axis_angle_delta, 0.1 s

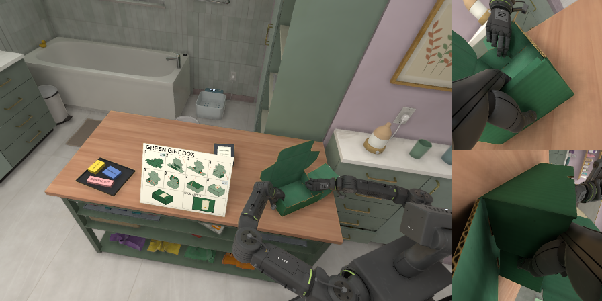R 578 -130 45, 82 4 -57, -5 100 0, 0, tips 12 36 104, 20 46 105, 5 45 105, -9 36 47, -18 35 42. L 535 93 31, 1 -7 -100, -12 99 -7, 4, tips 12 -33 103, 18 -49 105, 3 -50 105, -10 -52 101, -23 -52 92. Base. Camera 10 671 1074, 64 -32 -70, -38 -92 8

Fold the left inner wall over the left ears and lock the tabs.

right position: 0.0 0.0 -0.2; rotation: 0.18 -0.86 0.47 0.7; thumb: 0.5 3.7 -2.5; index: -0.5 -2.1 -1.2; middle: -0.1 -1.8 -1.2; ring: 0.0 -0.1 0.0; little: 0.0 0.0 0.0
left position: 0.0 0.2 -1.1; rotation: 0.33 0.29 0.90 0.3; gripper: 0.0; thumb: 0.1 -1.3 -0.6; index: -0.1 1.2 -0.6; middle: 0.1 0.8 -0.4; ring: 0.0 0.1 0.0; little: 0.1 0.3 -0.1
base: 0.0 0.0 0.0
